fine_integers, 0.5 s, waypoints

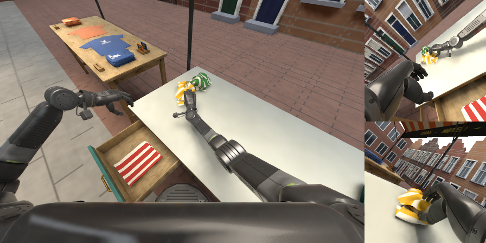R 700 -24 852, 76 8 -65, 64 7 76, 36, tips 15 21 125, 21 72 125, 4 73 126, -13 73 121, -28 75 109. L 452 270 1013, 19 -18 -96, -69 67 -26, 46, tips 15 -16 124, 21 -77 125, 4 -77 125, -13 -78 122, -28 -80 109. Base. Head 0 54. Camera 67 3 1447, 58 0 -81, 0 -100 0
69981,-2371,85192,16256,18071,8359,3611,1507,2127,12453,2095,7213,12549,386,7263,12575,-1279,7280,12110,-2793,7533,10895,45226,27038,101345,-11705,27789,-3741,4591,1488,-1640,12439,2101,-7731,12549,421,-7731,12504,-1254,-7819,12165,-2754,-7978,10898,0,0,0,10,9418

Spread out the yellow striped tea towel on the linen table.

70709,-2419,84372,16246,18066,8366,3625,1517,2104,12456,2093,7210,12617,387,7257,12579,-1281,7273,12113,-2786,7519,10895,45238,27021,101348,-11698,27784,-3730,4601,1491,-1673,12438,2103,-7714,12547,419,-7725,12506,-1256,-7802,12162,-2759,-7960,10899,0,0,0,-8,9413
